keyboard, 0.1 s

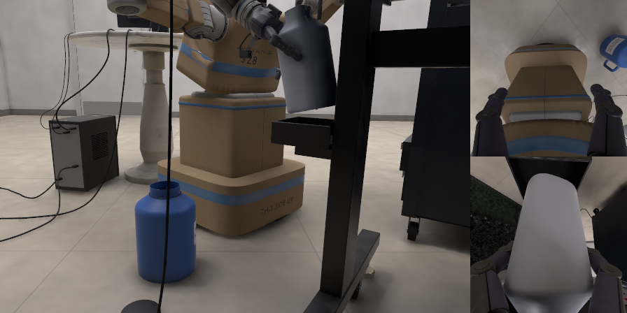R 144 -50 702, 69 56 -46, 56 0 83, 87, tips 0 -54 146, 0 50 146. L 192 -20 1182, -16 97 16, -69 0 -73, 126, tips 0 75 146, 0 -74 147. Camera 547, 0 22 98, 100 -2 0

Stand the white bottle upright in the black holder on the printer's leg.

R> f4 s2 x15
